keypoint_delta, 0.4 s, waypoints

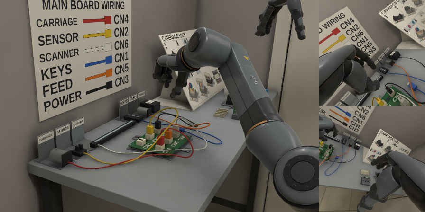R 326 69 876, 0 100 0, -65 0 76, 96, tips 17 -13 122, 29 106 124, 6 107 125, -18 107 121. L 32 225 854, -18 92 35, 51 39 -77, 17, tips 16 -23 123, 26 -69 125, 6 -44 75, -13 -40 67. Base. Camera 378, 1 31 95, 100 -3 0

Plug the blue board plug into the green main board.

R500500500 L559528529433481505468477515t500500500i500500500m500500500r500500499 B500500500
